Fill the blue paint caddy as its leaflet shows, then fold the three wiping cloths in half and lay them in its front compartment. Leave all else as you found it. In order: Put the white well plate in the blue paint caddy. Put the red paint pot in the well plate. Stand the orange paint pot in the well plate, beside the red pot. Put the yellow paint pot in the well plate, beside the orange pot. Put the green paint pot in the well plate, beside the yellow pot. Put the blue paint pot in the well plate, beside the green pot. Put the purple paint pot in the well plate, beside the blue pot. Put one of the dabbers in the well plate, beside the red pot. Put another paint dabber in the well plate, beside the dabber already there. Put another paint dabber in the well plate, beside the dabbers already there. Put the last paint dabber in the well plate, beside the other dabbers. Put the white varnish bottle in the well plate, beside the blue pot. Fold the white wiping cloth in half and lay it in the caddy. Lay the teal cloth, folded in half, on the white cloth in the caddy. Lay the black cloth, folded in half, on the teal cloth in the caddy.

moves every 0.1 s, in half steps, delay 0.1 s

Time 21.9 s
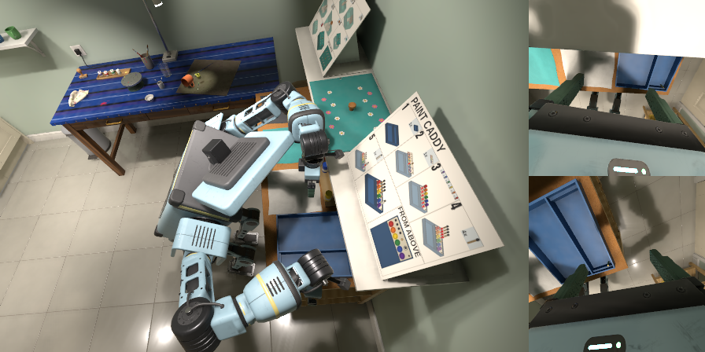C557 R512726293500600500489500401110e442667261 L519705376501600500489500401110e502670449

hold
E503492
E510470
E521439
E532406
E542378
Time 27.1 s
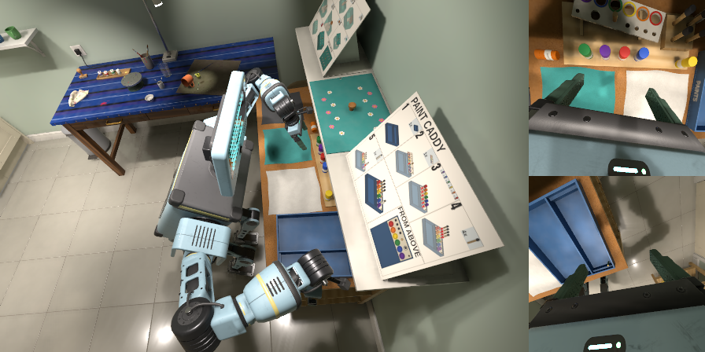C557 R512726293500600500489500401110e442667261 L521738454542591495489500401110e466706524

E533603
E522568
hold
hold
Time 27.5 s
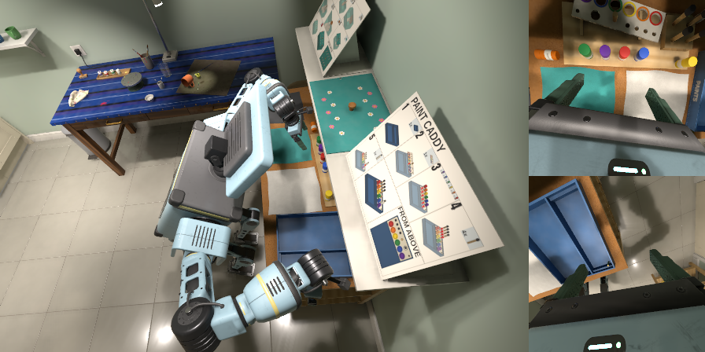C557 R512726293500600500489500401110e442667261 L521738454542591495489500401110e466706524

hold
hold
hold
hold
L504504500502502498497
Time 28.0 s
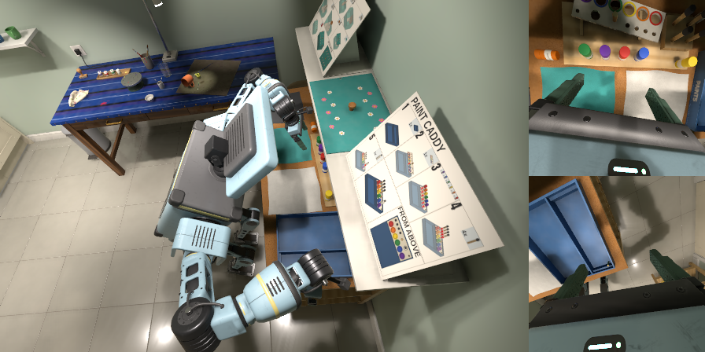C557 R512726293500600500489500401110e442667261 L521738454542591495489500401110e466706524

L510508503505506494491
L516512503505512492500
L520514504507514491490
L528520505509518487500
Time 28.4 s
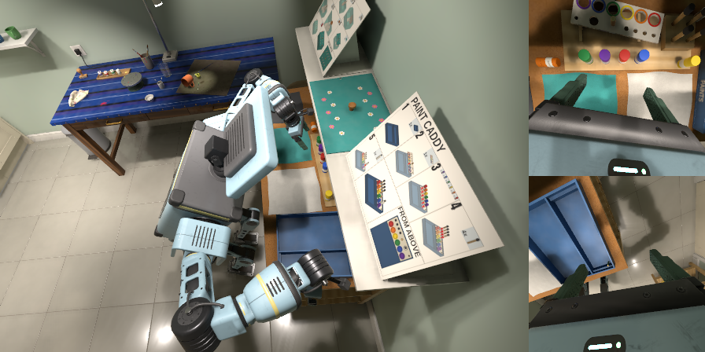C557 R512726293500600500489500401110e442667261 L523739454545589495483504402094e466706525

L532524505511522485491e492504503
L534524505513524485500
L534522505514522483491
L534524505511522485500
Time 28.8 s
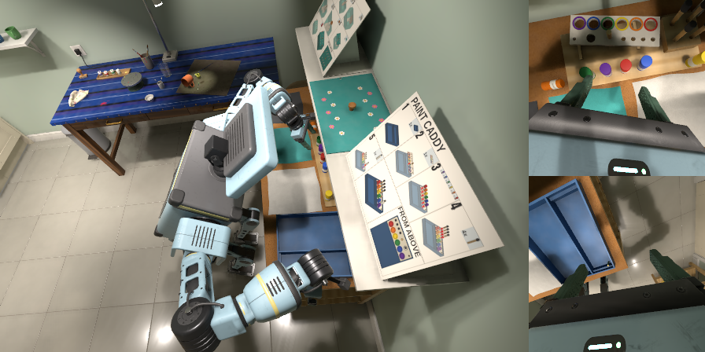C557 R512726293500600500489500401110e442666261 L529744455553585495470513406082e465708525

L534520503511524485494
L534520503513524487500
L536518503517524490495
L536518503519524492500
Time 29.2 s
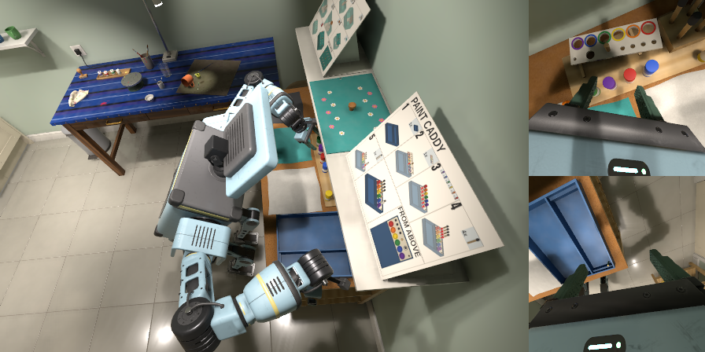C557 R512726293500600500489500401110e442666261 L538749456561579493455528415062e464710526

L536518501519522494495
L538516501519522494500
L538514503519524494496
L538514503518524496500
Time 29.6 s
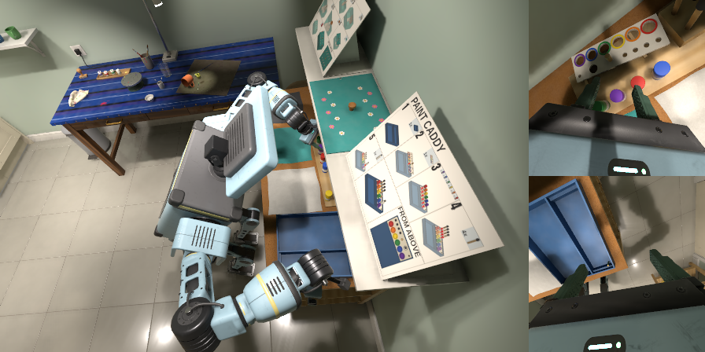C557 R512726293500600500489500401110e442666261 L545752456563577494444540427057e468711524

L536514503518522496495
L536514501519522494500
L536516501519524494497
L536516503516524497500
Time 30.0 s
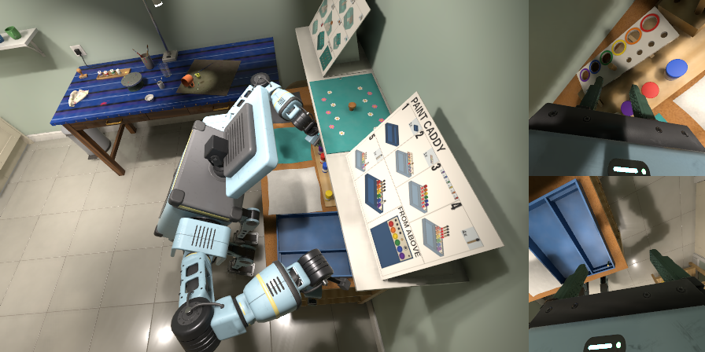C557 R512726293500600500489500401110e442666261 L554756457565575493434553447045e471712523

L534516503516522499500e519494490
L528516501518522506500e521490488
L524516500517522510497e526490484
L524518500517522512500
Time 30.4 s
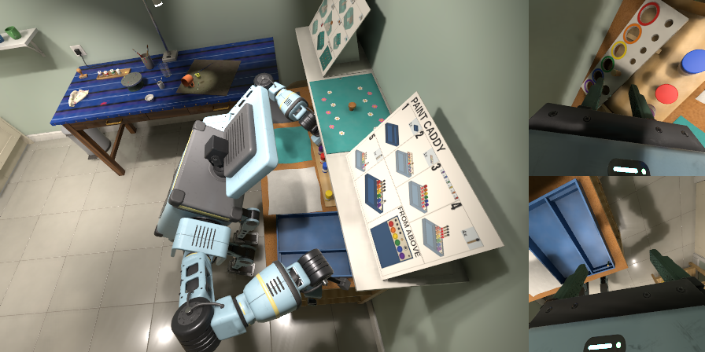C557 R512727293499600500489500401110e442667261 L560759457563577492426557464045e475711520

L524520502517522514500
L522520502517522514500
L522518502515522511500
L520516502513518511500
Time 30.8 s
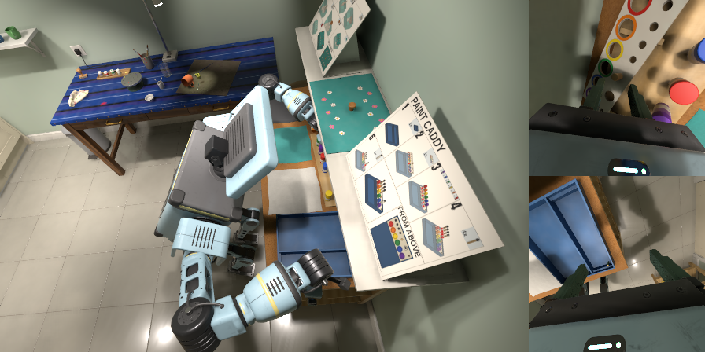C557 R512726293500600500489500401110e442667261 L566763458553584493416552486042e481709516

L516514501511514509500
L512510501509512507500
L508508501508508505500
L504504500504504502500
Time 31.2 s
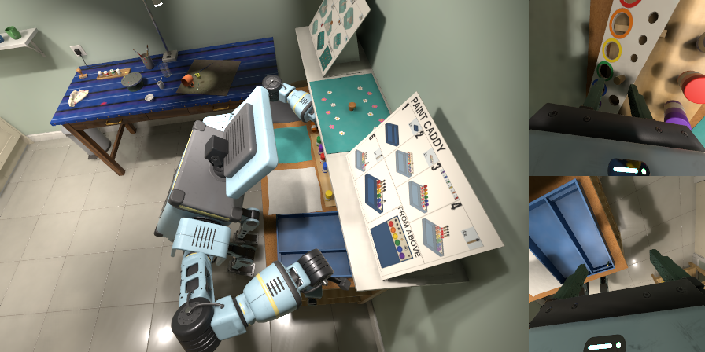C557 R512726293499600500489500401110e442667261 L569766458547588494412547499042e485709513

hold
hold
hold
Le500510500
Le500528502
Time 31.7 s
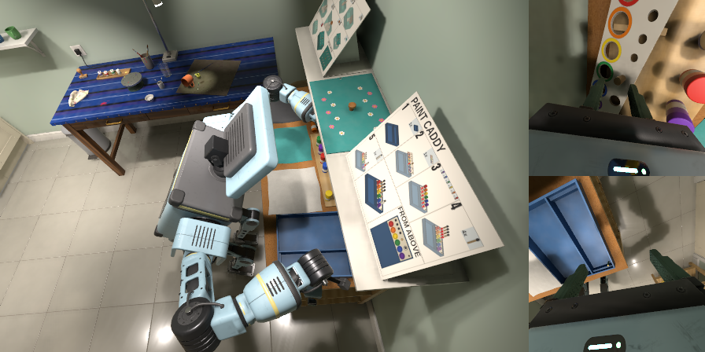C557 R512726293500600500489500401110e442667261 L569766458547588495412547501042e486709512

Le500534502
Le498534504
Le500534500
Le500534500
